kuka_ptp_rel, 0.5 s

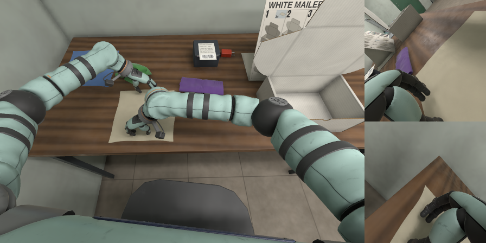R joints 71 7 -76 81 84 -58 5, 353 195 28, 0 -1 -100, -9 100 -1, 39, tips 13 13 104, 18 65 105, 3 65 105. L joints 56 49 -52 67 125 -75 -49, 553 216 26, 0 -1 -100, -11 99 -1, 40, tips 13 -13 104, 18 -65 105, 4 -65 106. Torso joints 239. Base. Head 6 54. Camera 132 10 565, 47 6 -88, 10 -100 -1

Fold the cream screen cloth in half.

R: PTP_REL {A1 -0.15, A2 -0.70, A3 -0.28, A4 -0.95, A5 -0.24, A6 0.25, A7 -0.73}
L: PTP_REL {A1 -0.05, A2 -0.55, A3 -0.02, A4 -0.84, A5 0.19, A6 -0.47, A7 -0.67}
L: GRIP(39.9)
